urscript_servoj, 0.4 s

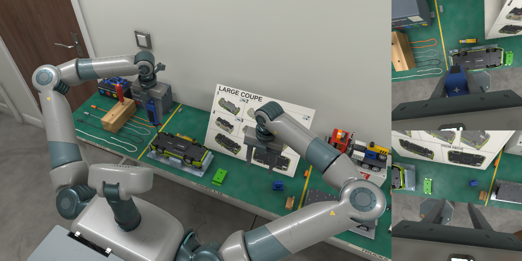R joints 126 50 -100 116 -61 96 -114, 483 -253 978, 0 0 -100, 0 -100 0, 70. L joints 134 41 -109 106 124 -92 61, 521 219 1019, 0 0 -100, 2 -100 0, 42. Torso joints 499. Base. Camera -214 -372 1880, 61 33 -72, 44 -90 -4
servoj([2.2047, 0.8675, -1.7496, 2.0262, -1.0727, 1.6699, -1.9968]) # right
rq_move(115) # right
servoj([2.3389, 0.7116, -1.9032, 1.8454, 2.1577, -1.6133, 1.0643]) # left
rq_move(172) # left
set_torso([0.499])
set_base([0.000, 0.000, 0.0000])

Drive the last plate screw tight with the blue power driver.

servoj([2.2056, 0.8677, -1.7491, 2.0265, -1.0720, 1.6704, -1.9964]) # right
servoj([2.3477, 0.7088, -1.9095, 1.8355, 2.1696, -1.6168, 1.1227]) # left
rq_move(192) # left
set_base([0.000, 0.000, -0.0001])
